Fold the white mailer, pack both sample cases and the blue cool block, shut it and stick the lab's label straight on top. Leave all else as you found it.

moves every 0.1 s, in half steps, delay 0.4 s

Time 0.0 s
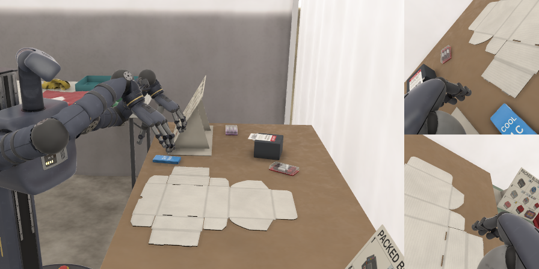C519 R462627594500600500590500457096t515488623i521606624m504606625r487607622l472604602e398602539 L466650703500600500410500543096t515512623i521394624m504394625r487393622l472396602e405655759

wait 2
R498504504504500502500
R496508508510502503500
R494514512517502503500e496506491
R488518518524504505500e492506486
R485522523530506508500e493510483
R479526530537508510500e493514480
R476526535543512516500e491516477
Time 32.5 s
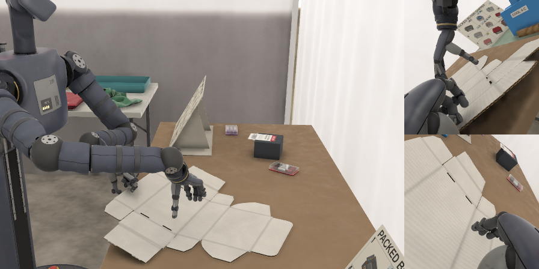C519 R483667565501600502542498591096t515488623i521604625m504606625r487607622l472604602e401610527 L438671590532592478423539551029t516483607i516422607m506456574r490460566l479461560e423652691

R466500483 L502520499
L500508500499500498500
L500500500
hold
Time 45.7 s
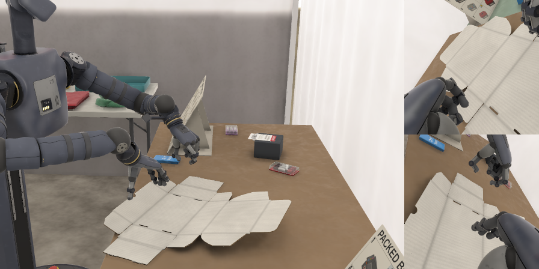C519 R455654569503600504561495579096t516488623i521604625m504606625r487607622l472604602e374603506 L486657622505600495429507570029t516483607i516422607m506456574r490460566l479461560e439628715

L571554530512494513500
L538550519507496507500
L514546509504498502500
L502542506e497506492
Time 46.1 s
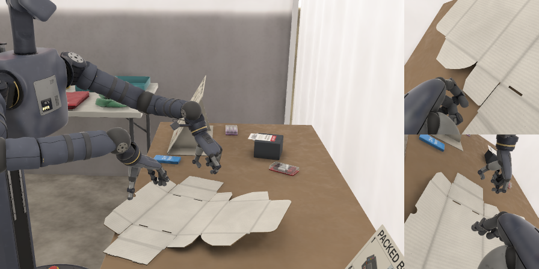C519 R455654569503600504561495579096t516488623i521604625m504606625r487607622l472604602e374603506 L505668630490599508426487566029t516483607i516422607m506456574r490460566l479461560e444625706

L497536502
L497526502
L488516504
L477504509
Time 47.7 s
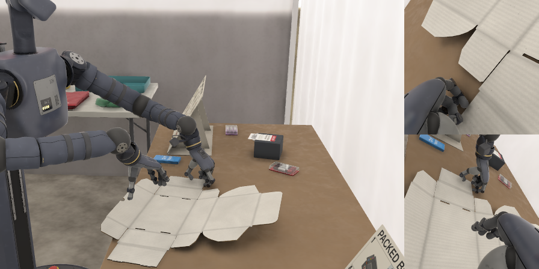C519 R455654569503600504561495579096t516488623i521604625m504606625r487607622l472604602e374602506 L495685642481598511416478549029t516483607i516423608m506456574r490460566l479461560e438631714

L518398467488518484500
L520404449481532474500
L517424446480534475500
L513444456483526480500
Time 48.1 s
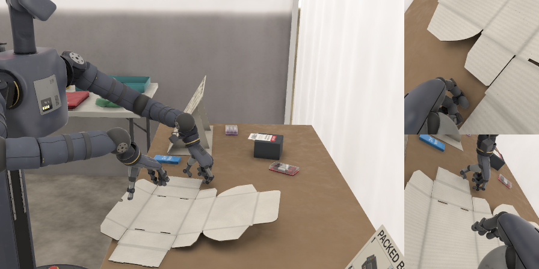C519 R455654569503600504561495579096t516488623i521604625m504606625r487607622l472604602e374602506 L495679641481598511415478547029t516483607i516423608m506456574r490460566l479461560e439629714

L509470474491514487500
L503488490496506495500
hold
hold
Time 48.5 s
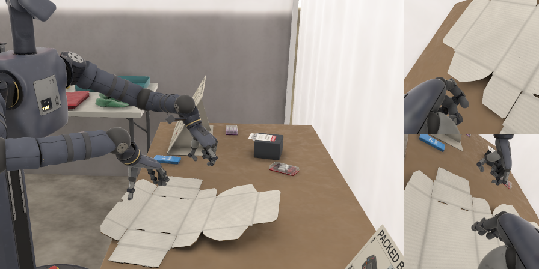C519 R455654569503600504561495579096t516488623i521604625m504606625r487607622l472604602e374603506 L500661633495600504421494561029t516483607i516423608m506456574r490460566l479461560e442624714

hold
hold
hold
hold
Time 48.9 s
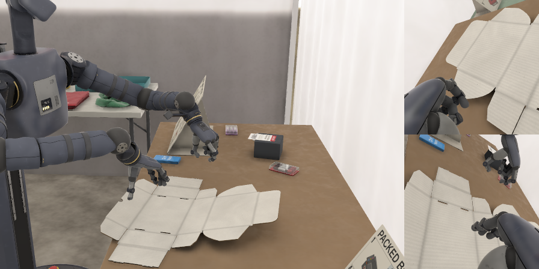C519 R455654569503600504561495579096t516488623i521604625m504606625r487607622l472604602e374603506 L501656628502600498428503569029t516483607i516423608m506456574r490460566l479461560e443623714

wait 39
Lt501500500i500499500
Lt516492504i500490504m500500508r500500501
Lt540473501i501469507m498487535r500501517l500501507
Lt550453489i503446496m497441550r496472549l495490532
Lt537439474i508450489m498398523r493420545l486453543
Lt506439467i508470486m500409496r493401514l479425523
Lt488456473i507489492l482429495
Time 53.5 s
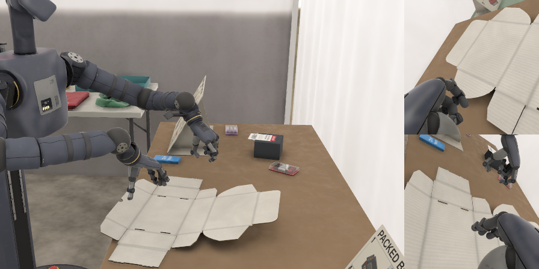C519 R455654569503600504561495579096t516488623i521604625m504606625r487607622l472604602e374603506 L501656628502600498427503569029t520482608i516421609m506456576r490460566l479461560e443623714

Lt485476485i504494493l494461484
Lt490491495m501493493r500491492l500486488
Lt495497499m500495494r500495495l503495495
Lt497499501l502496496
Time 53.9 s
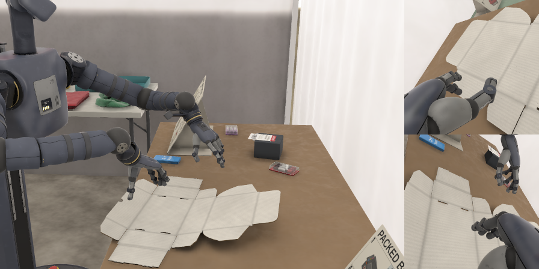C519 R455654569503600504561495579096t516488623i521604625m504606625r487607622l472604602e374603506 L501656628502600498427503569042t573420588i523363604m503364617r483390619l464420605e443623714

Lm500499498r500497498l501498498
Lr500498499
Rt514508502i500507497m500503500 Lt500500501r500499499
Rt543533499i502520490m500514497r499507498l499501499 Lt501501500
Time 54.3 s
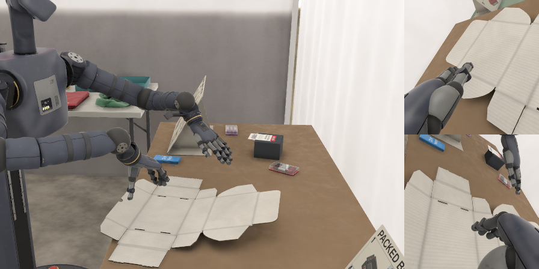C519 R455654569503600504561495579096t516488623i521604625m504606625r487607622l472604602e374603506 L501656628502600498427503569028t558396573i526357597m504349605r483360601l459380588e443623714

Rt558564483i504530482m500531490r498516493l497504498 Lt499500500
Rt543586462i505534474m500538482r496530482l493511492 Lt496499500
Rt499586453i504520483m500530481r496525485l489519483 Lt494498500
Ri502509491m500516487r497520484l492513488 Lt497499500
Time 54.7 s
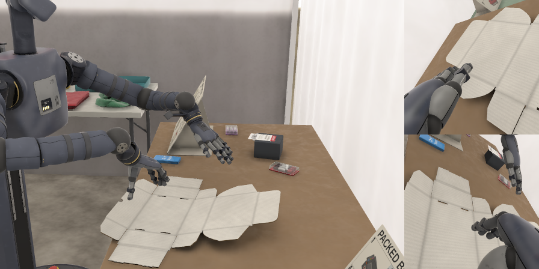C519 R455654569503600504561495579096t516488623i521604625m504606625r487607622l472604602e374603506 L501656628502600498427503569029t556396574i527357597m504347602r482355598l460377585e443623714

Ri501504495m500507493r499510490l495507493
Rt491507495l498503496
R498502501500502500500t496503499 L501502502t503501500
R488520511503514493500i500503496l499502497 L508510514499504498500
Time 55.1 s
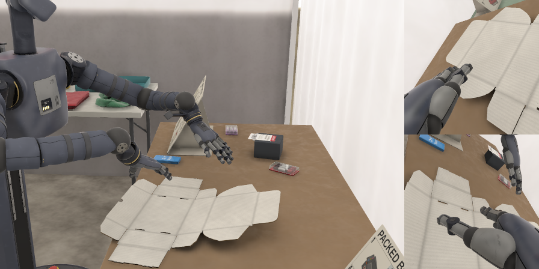C519 R455654569503600504561495579063t581562599i525636605m504642613r485630610l467611598e374603506 L501656628502600498427503569029t555396574i527357597m504347602r482356598l460377585e443623714

R475542523507528485500 L515518528499510498500
R468554531509534481500t499501499 L519522533496512498500
R468552535509534479500 L517520530496510498500
R470552537509534479500e451568508 L518522529499510498500
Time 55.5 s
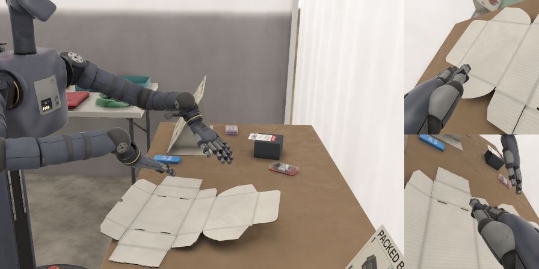C519 R455654569503600504561495579029t557603575i526640602m504653602r483645597l461621587e373603506 L501656628502600498427503569029t553395574i527357597m504347602r482356598l460377585e443623714

R468552535510536480500e445590520 L518522529499510498500
R470554534510538480500e442602532 L521524532499512498500
R470554534509538479500e437606546 L521524536496512498500
R473556531508532480500 L524528537496512498500
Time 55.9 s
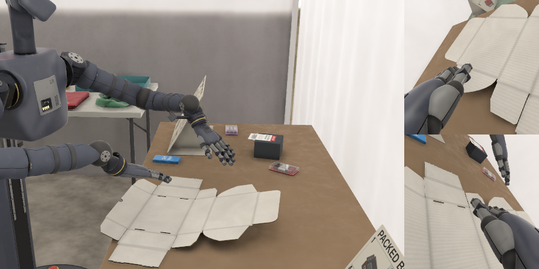C519 R450664575516598507576483563027t555604574i526640602m504653602r483645597l460623585e365608504 L505660635503600496433505574029t555396574i527357597m504347602r482356598l460377585e440624718

R482568520505522486500 L533540535499514498500
R493580507 L539548531499516498500
R500584500499502498500 L540548525499514498500
R500578497 L536542519499512498500
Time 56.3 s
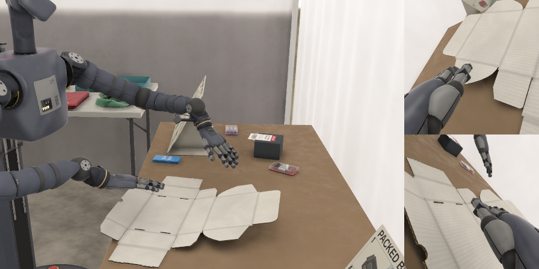C519 R445674582530595509585469542027t555604574i526640602m504653602r483645597l460623585e353629510 L509665640504600495439506579029t555396574i527357597m504347602r482356598l460377585e439624721

R499562498 L529536513499510498500
R498544501 L522528506500506500500
R497528500i501501498 L513514501
R499522498t501499501i502500499r500499501
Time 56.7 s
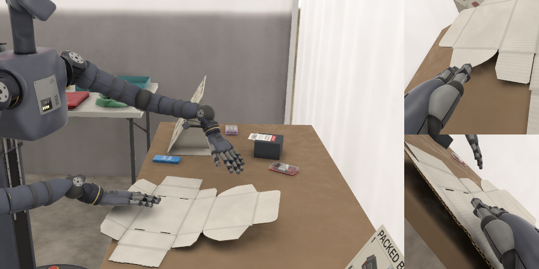C519 R442691585539592507587461529027t555604574i526640602m504653602r483645597l460623585e345642519 L517675648504600492448509585029t555396574i527357597m504347602r482356598l460377585e439626718

R499518498i503500500 L503502500
hold
Rr499500501
Rt502498502i503499500m501497503
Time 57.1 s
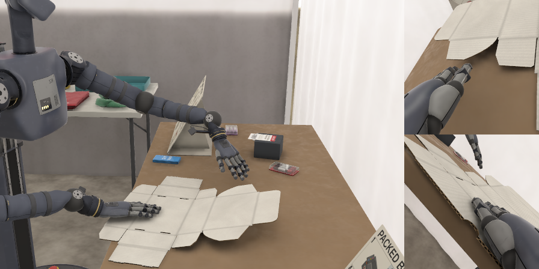C519 R442698585541591508586458529030t555605573i525645596m504655600r483645597l460623585e342646523 L521680650504600492452509587029t555396574i527357597m504347602r482356598l460377585e441627712

Rt502498503i504499500r499498503 L506502501
Ri504498500m501496504r500498502
Rm501496505r500499501
Rt502497503i503499499r500499502
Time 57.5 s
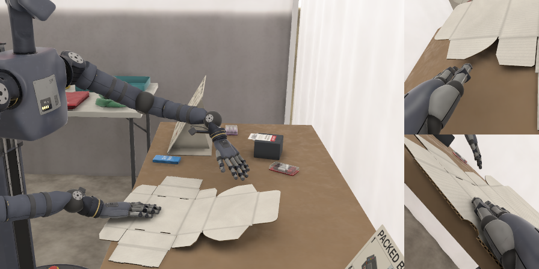C519 R442699585542590509586458529031t555605573i526646595m504655600r483646596l460623585e341646524 L521680650504600492452509587029t555396574i527357597m504347602r482356598l460377585e441627712

Ri501496502r500498503
Ri500497502m501495506 L502502499
Rt501497503i500498503r500496504 L503522490495502494500
Rt500498503i499498503m501495506r500495505 L505548476485502486500
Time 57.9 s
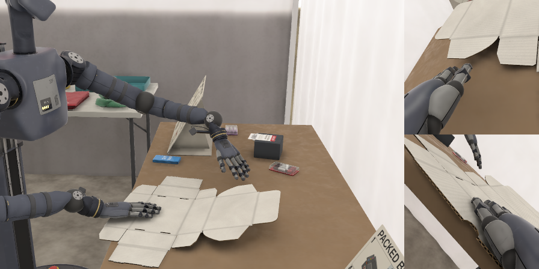C519 R442699585541591509586458529031t555605573i528645594m504655600r482646596l460623585e341646524 L522680650504600492452509587029t555396574i527357597m504347602r482356598l460377585e441626712

Rt503497503m501494506 L508566467480502482500
Rt505497503i498498503r500498502 L510568463479500481500
Rt504497503i498498503 L508548460486502483500
Rt502498503i498498504 L506522454495504489500
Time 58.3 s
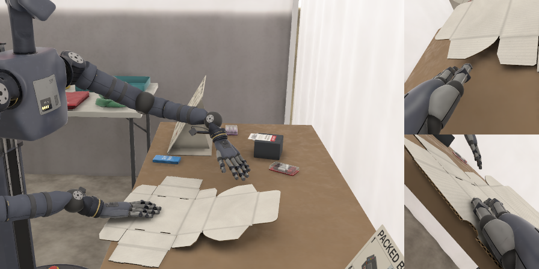C519 R442699585542591509586458529030t555604574i529644594m504655601r482646597l460623585e342646523 L522681649506599491453511588029t555396574i527357597m504347602r482356598l460377585e441627711

Rm501494506 L507502448501504494500
L506498447502506496500
Rt502497504m501494507r501498502 L506498454502506496500
Ri498497504 L506500464502504496500
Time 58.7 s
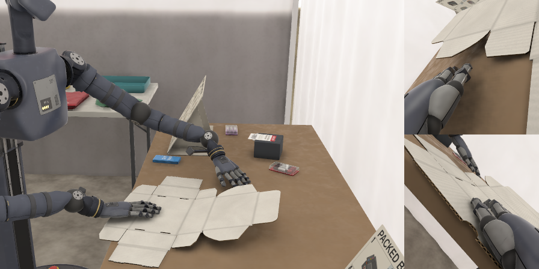C519 R442699585542590509586457529030t556604574i528644595m504654601r482645597l460623585e341646524 L524694641518596477457529585029t555396574i527357597m504347602r482356598l460377585e437636704

Rt503496504m502493507 L501494453504506492500i500500501
Rt504497503m502494506 L495484427506510488500e509492471
Rm502494506r501499501 L490464424509514491500e515482477
Rt503497503i499497504m502494507 L487442438510518497500i500499499e521470485
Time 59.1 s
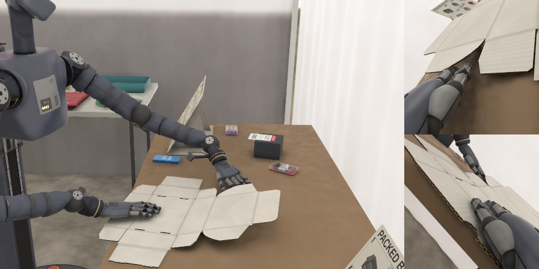C519 R442699586542590509586457529030t555604574i527644596m504654601r482645597l460623585e341646524 L525694632521595477461530587029t555396574i527357597m504347602r482356598l460377585e439636695

Rt504496503 L477426465513528501500i500501501e524462502
Rt503497503i500497503m504494507 L466418487515538504500
Ri501495505m505493508r502498503 L451428503517542513500
Ri501495505r502497503 L433446506515544521500t499500500i501499498
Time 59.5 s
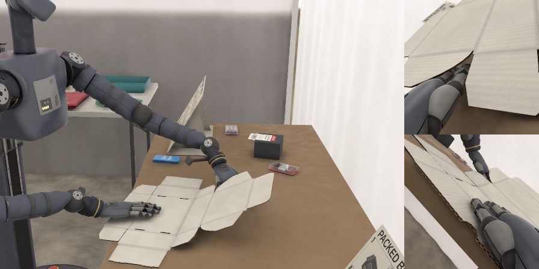C519 R442698586542590509586457529030t555604575i527644596m504653602r482644598l460623585e341647524 L524692620525595479468529590029t555396574i526357597m504347602r482356598l460377585e441634689

R494522502495498511500t502498502m506492509r502497504 L419472507511540526500t500499499i500499498
Rt502498501i502495505r502496505 L413492509508532524500
Ri502495506m506490511r502496505 L412514511503520518500
Rm506491510r501496505 L418538517t506501498
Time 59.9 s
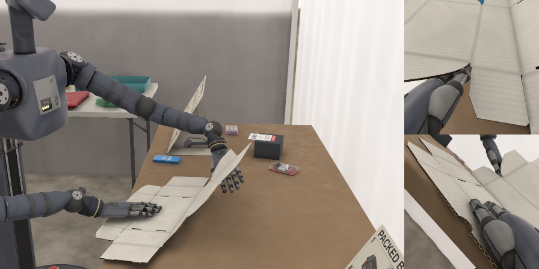C519 R443698585543590509586456528033t556603576i525645595m502656599r482646595l460623585e340647524 L517675615518597484492518598029t554396575i526358599m504347602r482356598l460377585e446626691

Rt501499501i500495505m505492508 L436548517t505501498
Rt501499501i500495505m505493507 L455544513t505501499e481522536
Rt503498501m505492508r499498502 L477528506t507502500e491510519
Rt501499501m505492507 L492514503t508503500
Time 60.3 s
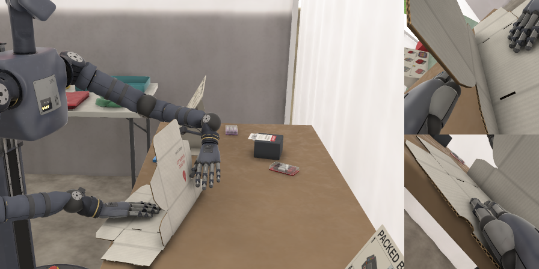C519 R442698585543590509586456527031t557603575i527644596m504654602r483645598l460623585e340647524 L499673616500599487512512598028t550394575i527357597m504347602r482356598l460377585e445626696

Rr499498501 Lt507503501
L498504501502502499500
Lt507504502
Rt500499501r499497503
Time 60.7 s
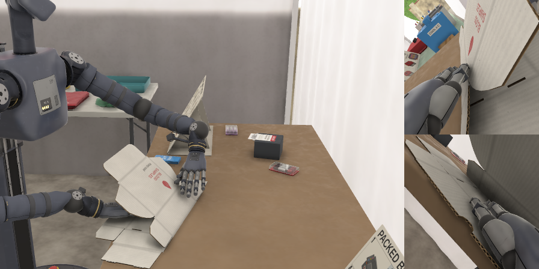C519 R442698585543590509586457528031t557603574i527643597m504653602r484644598l460623585e341647524 L489680619499599487513513598027t552394573i527357597m504347602r482356598l460377585e440632704

Rm504493508 L500506500t509505503
Rr499497504 Lt511506503
Rt499500502m504492508 L498506501
Rm504493508r499498503 Lt511506502
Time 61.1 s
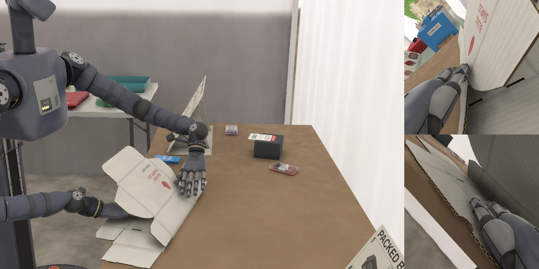C519 R443698585543590509586457528030t557603574i527643597m505653602r483644598l460623585e341647524 L488681619498599487512513598027t552394573i527357597m504347602r482356598l460377585e440632704

Rr499499501 Lt511506502
Rt498500501
Rt499499501m504491508 Lt512507502
Rt499499501i500495506m504490509
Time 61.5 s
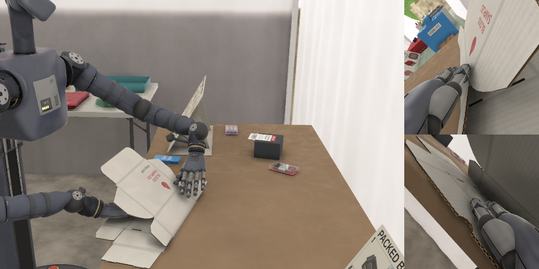C519 R443698585543590509586457528030t557603574i527643597m504653602r483644598l460623585e341647524 L488681619498599487512513598028t553395574i527357597m504347602r482356598l460377585e440632704

Rt499499502m504491508r500499501 L512494499
Rt501499501m504493507 L528476495t513507502
Rr500500501 L543466491t513507501
L551464488t508504500
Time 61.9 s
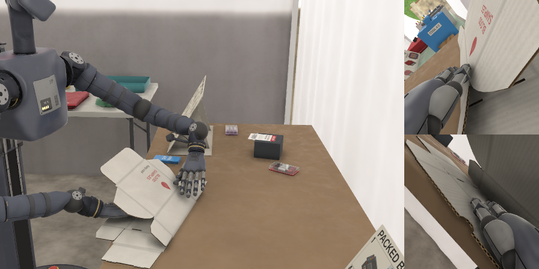C519 R442698585543590509586457528030t556604574i527643596m504653602r482644598l460623585e341647524 L488681619498599487512513598029t554395574i527357597m504347602r482356598l460377585e440632704

Ri501495505r499500501 L555470487500500497500t504502500
R497518500r499500499 L556476489499496496500t501500500
Rr499500500 L556488492499492491500t499499500
Rm504493507r500499500 L554498493498486487500t498498499
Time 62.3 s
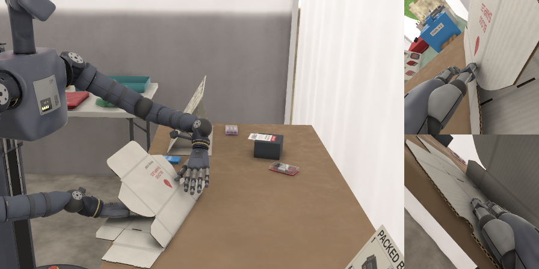C519 R442698585543590509586457528030t556603574i526644597m504653602r482645598l460623585e341647524 L493676618498599488513513598035t565402576i527357597m504347602r482356598l460377585e443629700

Rr500500499 L548506495497482485500t497498499
Rr500501498 L539512496495480486500t497498499
Rm504494507r500500499 L533518498495480489500t495497499
Ri500495506 L532518497495482489500t491496500
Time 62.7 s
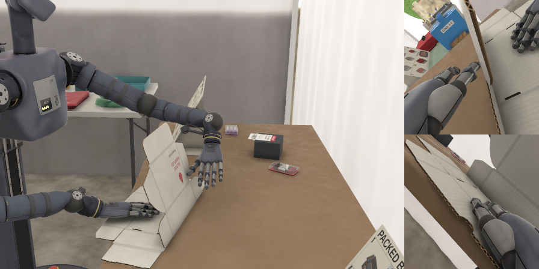C519 R442698585543590509586457528030t556603574i527644597m505653602r482644598l460623585e341647524 L504671616501599487510513599036t568403575i526357597m504347602r482356598l460377585e447624692

Rt500499501r500500501 L529514496495484489500t492496500
Rt499499501m504494506 L522512496497488492500
Rt496500502m504493507 L514508499498494497500
Rt500499502i500495505 L507504500499498498500
